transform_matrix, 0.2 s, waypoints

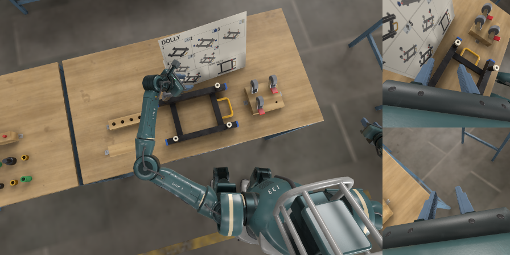R 393 -421 1061, 64 -25 -73, -36 -93 0, 38. L 562 373 1077, 34 -56 -76, -81 -58 6, 50. Base. Camera 196 344 1990, 17 1 -98, 2 -100 0
right matrix: 0.679 -0.362 0.639 0.393 -0.262 -0.932 -0.250 -0.421 0.686 0.003 -0.728 1.061; gripper: 0.038
left matrix: 0.475 -0.811 0.342 0.562 -0.591 -0.582 -0.559 0.373 0.652 0.063 -0.755 1.077; gripper: 0.050
base: 0.000 0.000 0.000

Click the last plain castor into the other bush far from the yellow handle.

right matrix: 0.679 -0.362 0.639 0.393 -0.262 -0.932 -0.250 -0.421 0.686 0.002 -0.728 1.060
left matrix: 0.601 -0.699 0.387 0.572 -0.518 -0.710 -0.478 0.323 0.609 0.087 -0.789 1.075
